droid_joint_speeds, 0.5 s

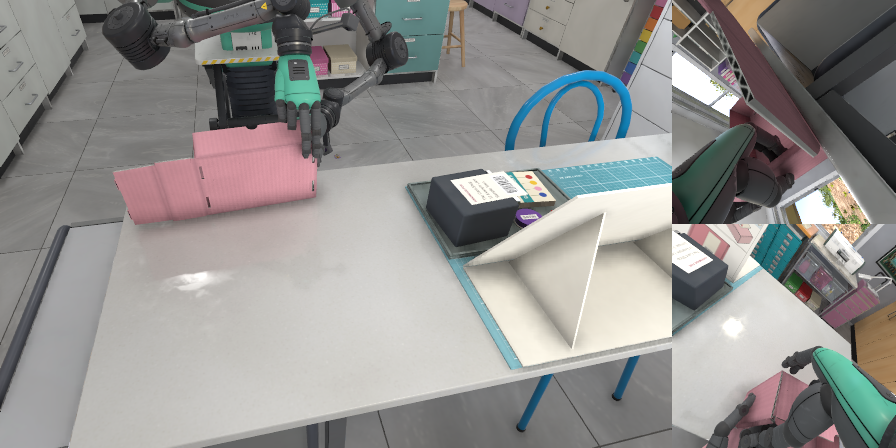R joints 80 3 -67 81 35 -96 65, 561 87 889, -10 -2 -99, 99 -3 -10, 88, tips 15 -2 124, 24 101 126, 6 100 125, -10 40 62, -21 39 55. L joints 13 38 -36 114 -48 -12 -9, 552 94 815, 99 11 -4, -11 99 0, 3, tips 14 -39 123, 22 -56 123, 6 -57 123, -10 -44 56, -22 -41 51. Torso joints 190. Base. Camera 1272 -10 1284, -74 16 -65, 20 98 2

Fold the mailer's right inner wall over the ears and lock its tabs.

[0.00, 0.00, 0.00, 0.00, 0.00, 0.00, 0.00, 0.12, -0.002, 0.013, 0.002, 0.000, -0.007, 0.000, 0.001, -0.010, 0.000, -0.001, 0.001, 0.008, -0.001, 0.001, 0.003, 0.00, 0.00, 0.00, 0.00, 0.00, 0.00, 0.00, 1.00, 0.000, 0.000, 0.000, 0.000, 0.002, -0.002, 0.000, 0.000, 0.000, 0.000, 0.000, 0.000, 0.000, 0.000, 0.000, 0.000, 0.000, 0.000, 0.000]
